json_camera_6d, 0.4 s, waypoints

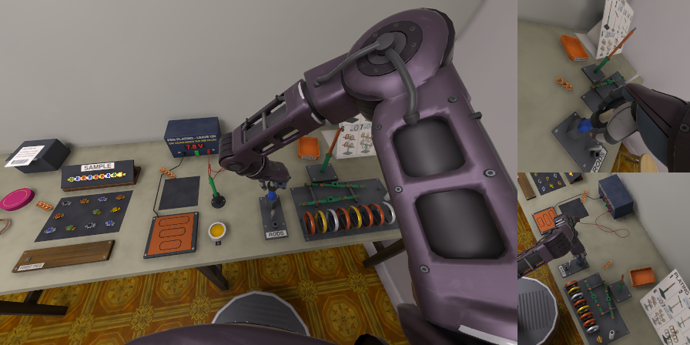R 39 35 533, 0 63 77, 93 -28 23, 33, tips 13 16 105, 20 62 105, 6 62 105, -8 34 55, -18 33 50. Base. Head 7 51. Camera 561, 0 -63 -78
{"arm": {"position": [0.039, 0.035, 0.533], "rotation": [-0.360, -0.721, 0.592, 0.933, -0.277, 0.229], "gripper": 0.033, "thumb": [0.013, 0.016, 0.105], "index": [0.020, 0.062, 0.105], "middle": [0.006, 0.062, 0.105], "ring": [-0.008, 0.034, 0.055], "little": [-0.018, 0.033, 0.050]}, "base": [0.000, 0.000, 0.000], "head": [0.129, 0.887]}

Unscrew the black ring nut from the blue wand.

{"arm": {"position": [0.038, 0.036, 0.533], "rotation": [-0.062, -0.772, 0.633, 0.998, -0.050, 0.037], "gripper": 0.023, "thumb": [0.013, 0.021, 0.105], "index": [0.020, 0.057, 0.105], "middle": [0.006, 0.058, 0.105], "ring": [-0.008, 0.034, 0.055], "little": [-0.018, 0.032, 0.049]}, "base": [0.000, 0.000, 0.000], "head": [0.129, 0.887]}
